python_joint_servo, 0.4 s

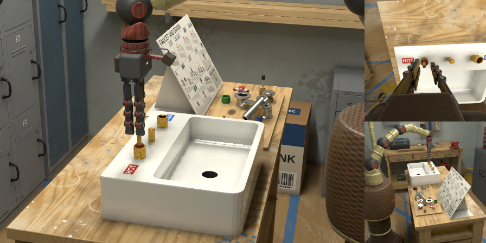R joints -58 41 11 58 0 70 33, 434 638 1063, -1 -2 -100, 42 -91 1, 32. Torso joints 246. Base. Camera -470 1630 1606, 57 -73 -37, -79 -62 2
arm.servo_j([-1.007, 0.715, 0.193, 1.018, -0.002, 1.226, 0.579])
arm.gripper.move(0.032)
torso.move(0.246)
base.move(0.000, 0.000, 0.000)

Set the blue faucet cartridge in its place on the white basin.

arm.servo_j([-0.944, 0.502, 0.270, 1.241, -0.002, 1.141, 0.517])
